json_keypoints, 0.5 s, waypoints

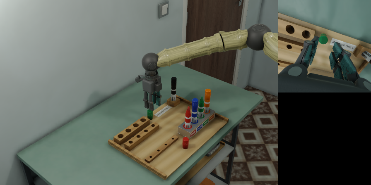R 903 -118 103, -2 0 -100, -3 -100 1, 40. Camera 42 979 1105, 54 -63 -56, -77 -64 -3
{"arm": {"points": [905.2, -117.0, 223.1, 903.8, -87.5, 103.0, 902.1, -147.7, 103.3]}}

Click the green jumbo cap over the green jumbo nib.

{"arm": {"points": [914.9, -108.9, 210.9, 916.1, -79.3, 90.8, 913.3, -139.4, 91.0]}}
